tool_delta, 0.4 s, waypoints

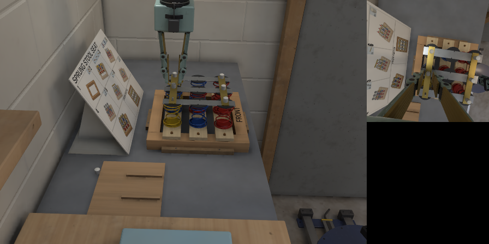R -20 538 1105, -1 100 0, 100 1 -2, 30. Base. Camera 1575, 1 55 84, 100 -2 0

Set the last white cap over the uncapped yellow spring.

R372413506500500500500 B500500500
